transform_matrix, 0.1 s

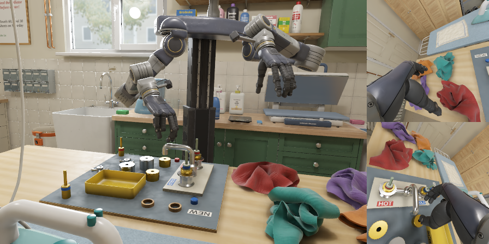R 429 -318 150, 1 0 -100, 89 46 1, 39, tips 15 20 124, 24 74 125, 6 74 125, -10 40 66, -21 39 59. L 546 -17 310, 0 0 -100, -100 0 0, 96, tips 15 12 123, 21 -106 124, 4 -106 125, -13 -107 122, -28 -104 102. Base. Camera 1223 -492 352, -94 28 -18, 28 96 3
right matrix: -0.460 0.888 0.006 0.429 0.888 0.460 0.000 -0.318 -0.003 0.006 -1.000 0.150; gripper: 0.039; thumb: 0.015 0.020 0.124; index: 0.024 0.074 0.125; middle: 0.006 0.074 0.125; ring: -0.010 0.040 0.066; little: -0.021 0.039 0.059
left matrix: 0.001 -1.000 -0.002 0.546 -1.000 -0.001 0.003 -0.017 -0.003 0.002 -1.000 0.310; gripper: 0.096; thumb: 0.015 0.012 0.123; index: 0.021 -0.106 0.124; middle: 0.004 -0.106 0.125; ring: -0.013 -0.107 0.122; little: -0.028 -0.104 0.102
base: 0.000 0.000 0.000

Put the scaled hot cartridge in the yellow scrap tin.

right matrix: -0.365 0.931 0.002 0.417 0.931 0.365 0.004 -0.272 0.003 0.003 -1.000 0.165; gripper: 0.033; thumb: 0.016 0.026 0.123; index: 0.024 0.070 0.125; middle: 0.006 0.072 0.125; ring: -0.010 0.040 0.065
left matrix: 0.001 -1.000 -0.003 0.546 -1.000 -0.001 0.002 -0.016 -0.002 0.003 -1.000 0.310
